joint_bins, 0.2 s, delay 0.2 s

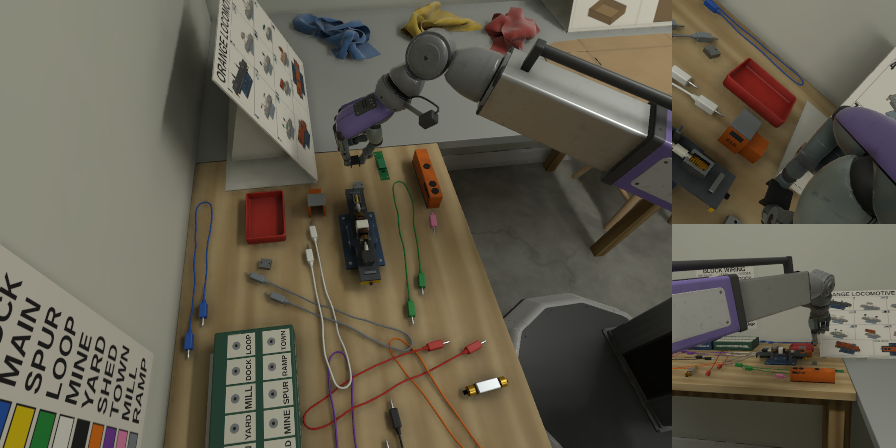R joints 36 98 183 22 -68 -38, 694 -372 85, 0 0 -100, 100 -2 0, 0, tips 14 34 121, 16 60 122, 7 32 70, -8 28 64, -17 31 57. Torso joints 495. Base. Camera 804 128 625, -8 -55 -83, -99 14 0

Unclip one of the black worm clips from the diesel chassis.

128 120 127 130 135 124 0 128 128 128 128 128 128 128 128 128 128 128 128 128 128 128 128 128 128 128
